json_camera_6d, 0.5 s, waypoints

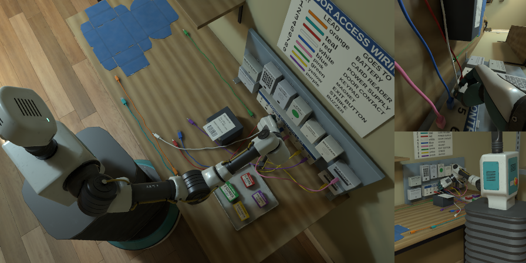R 320 -32 1230, 60 -26 75, -69 -63 34, 0, tips 19 39 123, 16 59 126, 7 45 63, -10 43 56, -22 42 51. Base. Camera 1216, -5 -36 -93
{"arm": {"position": [0.320, -0.032, 1.230], "rotation": [-0.391, 0.729, 0.562, -0.695, -0.634, 0.339], "gripper": 0.000, "thumb": [0.019, 0.039, 0.123], "index": [0.016, 0.059, 0.126], "middle": [0.007, 0.045, 0.063], "ring": [-0.010, 0.043, 0.056], "little": [-0.022, 0.042, 0.051]}, "base": [0.000, 0.000, 0.000]}

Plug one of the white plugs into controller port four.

{"arm": {"position": [0.327, -0.036, 1.228], "rotation": [-0.381, 0.730, 0.568, -0.694, -0.632, 0.345], "gripper": 0.000, "thumb": [0.019, 0.069, 0.108], "index": [0.023, 0.024, 0.107], "middle": [0.007, 0.045, 0.063], "ring": [-0.010, 0.043, 0.056], "little": [-0.021, 0.041, 0.051]}, "base": [0.000, 0.000, 0.000]}
